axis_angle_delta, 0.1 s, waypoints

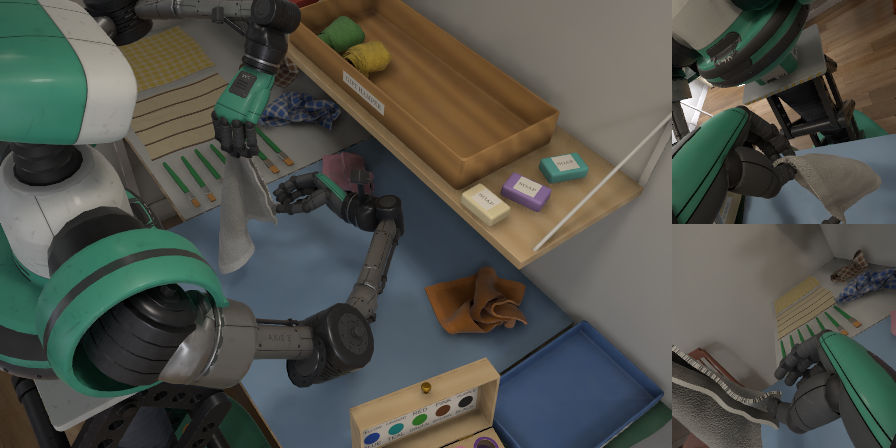R 382 114 189, -85 44 -30, 46 89 -1, 22, tips 15 28 124, 21 65 125, 4 65 125, -13 66 122, -28 67 109. L 306 109 374, 1 0 -100, 93 38 1, 0, tips 17 -43 123, 21 -57 125, 4 -55 124, -12 -52 122, -27 -54 109. Base. Camera -26 -653 1092, 38 55 -75, 83 -56 1

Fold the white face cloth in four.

right position: -0.5 0.0 -0.2; gripper: 2.2; thumb: 0.0 0.0 0.0; index: 0.0 0.0 0.0; middle: 0.0 0.0 0.0; ring: 0.0 0.0 0.0; little: 0.0 0.0 0.0
left position: 0.0 0.0 0.0; rotation: 0.64 0.76 -0.11 0.5; thumb: 0.0 -0.7 -0.3; index: -0.1 0.6 -0.2; middle: 0.0 -0.1 0.0; ring: 0.0 0.0 0.0
